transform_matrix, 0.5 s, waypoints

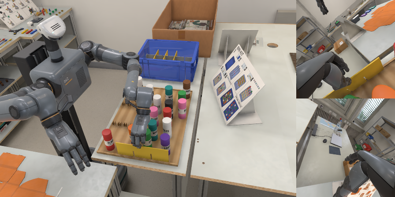R 482 -479 1228, -1 1 -100, 87 -49 -1, 96, tips 17 -13 122, 29 106 123, 6 107 125, -18 107 121. L 580 -209 1028, 1 -6 -100, -11 99 -6, 17, tips 17 -30 124, 25 -64 124, 6 -64 125, -13 -40 66. Camera 957 -864 1895, -33 70 -63, 93 36 -8
right matrix: 0.491 0.871 -0.005 0.482 0.871 -0.491 0.006 -0.479 0.002 -0.007 -1.000 1.228; gripper: 0.096; thumb: 0.017 -0.013 0.122; index: 0.029 0.106 0.123; middle: 0.006 0.107 0.125; ring: -0.018 0.107 0.121
left matrix: -0.994 -0.112 0.009 0.580 -0.112 0.992 -0.057 -0.209 -0.002 -0.058 -0.998 1.028; gripper: 0.017; thumb: 0.017 -0.030 0.124; index: 0.025 -0.064 0.124; middle: 0.006 -0.064 0.125; ring: -0.013 -0.040 0.066

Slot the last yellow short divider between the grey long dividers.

right matrix: 0.491 0.871 -0.005 0.482 0.871 -0.491 0.005 -0.479 0.002 -0.007 -1.000 1.228
left matrix: -0.995 -0.104 0.004 0.580 -0.104 0.993 -0.049 -0.207 0.001 -0.050 -0.999 0.990; ring: -0.013 -0.041 0.066
